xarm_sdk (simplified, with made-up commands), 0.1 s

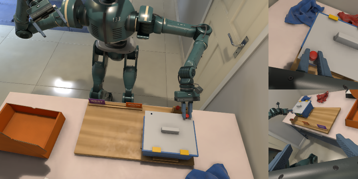R 263 -218 367, 49 68 -54, 68 -69 -26, 110. L 514 482 150, 74 17 -65, 23 -97 1, 18. Base. Camera 906 239 868, -57 -4 -82, -14 99 5
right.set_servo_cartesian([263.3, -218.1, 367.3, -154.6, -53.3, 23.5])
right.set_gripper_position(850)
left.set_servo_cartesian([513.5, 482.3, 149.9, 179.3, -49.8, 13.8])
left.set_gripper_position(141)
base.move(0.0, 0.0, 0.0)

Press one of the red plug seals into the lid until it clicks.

right.set_servo_cartesian([266.8, -215.5, 367.5, -154.6, -53.0, 23.5])
left.set_servo_cartesian([514.6, 483.3, 130.3, 178.9, -47.3, 14.1])
left.set_gripper_position(0)
base.move(0.0, 0.2, 0.0)
